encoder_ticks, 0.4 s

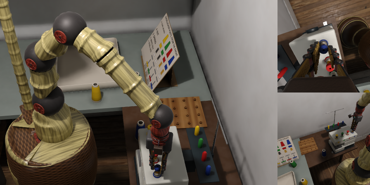R joints 55 2 30 100 0 49 71, 317 -406 274, 0 1 -100, -81 59 1, 24. Torso joints 253. Base. Camera -168 -1185 1521, 33 65 -69, 89 -46 0
2674,2069,2389,3183,2053,2606,2853,24,253,0,0,2048

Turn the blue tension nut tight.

2674,2068,2388,3184,2052,2604,3467,21,253,0,0,2048
